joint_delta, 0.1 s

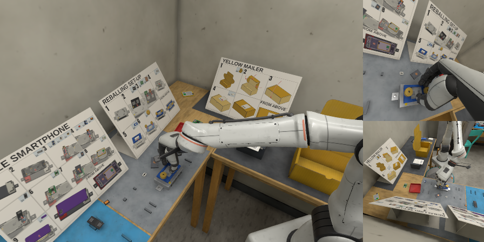R joints -54 4 109 -50 52 51, 455 416 66, 0 1 -100, 98 17 0, 29, tips 22 43 176, 33 91 178, 10 96 179, -14 57 93, -30 55 84. Torso joints 361. Camera -94 544 752, 74 -23 -63, -28 -96 2

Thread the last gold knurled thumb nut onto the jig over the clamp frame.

R525470534515486480489t500500500i500499500m499494498r500500499l500500500
